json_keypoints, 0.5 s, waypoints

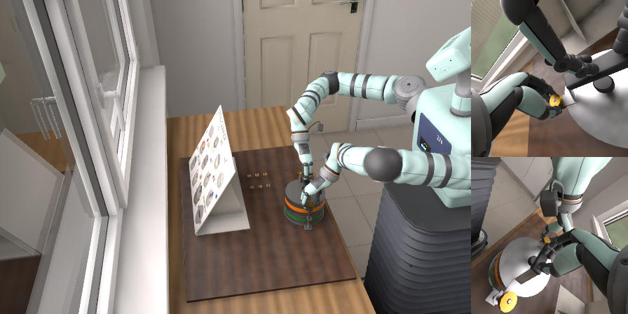R 458 -118 977, 1 0 -100, 7 100 0, 16, tips 13 25 104, 20 53 105, 5 54 105. L 462 -21 927, 0 1 -100, -94 -34 0, 19, tips 13 -23 105, 20 -57 105, 5 -52 105. Base. Camera 817 1014 1954, -8 -79 -61, -99 14 -4
{"right": {"points": [456.7, -118.2, 1097.4, 456.5, -136.0, 977.4, 458.9, -100.2, 977.5], "thumb": [12.6, 24.9, 104.1], "index": [19.9, 52.9, 105.0], "middle": [5.4, 53.8, 105.1]}, "left": {"points": [462.5, -21.1, 1047.5, 444.3, -27.0, 927.5, 480.6, -14.1, 927.5], "thumb": [13.0, -23.3, 104.6], "index": [19.9, -56.7, 105.4], "middle": [5.3, -52.2, 105.0]}, "base": [0.0, 0.0, 0.000]}

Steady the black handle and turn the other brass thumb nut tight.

{"right": {"points": [457.3, -118.9, 1086.3, 456.5, -137.0, 966.3, 458.9, -100.3, 966.4], "thumb": [13.0, 25.0, 104.4], "index": [20.9, 54.9, 105.0], "middle": [5.5, 54.2, 105.3]}, "left": {"points": [465.5, -20.5, 1046.7, 454.8, -20.4, 926.7, 475.5, -20.5, 926.7], "thumb": [14.8, -51.1, 93.1], "index": [18.3, -40.4, 100.5], "middle": [5.2, -43.3, 100.8]}, "base": [-0.1, 0.0, 0.000]}
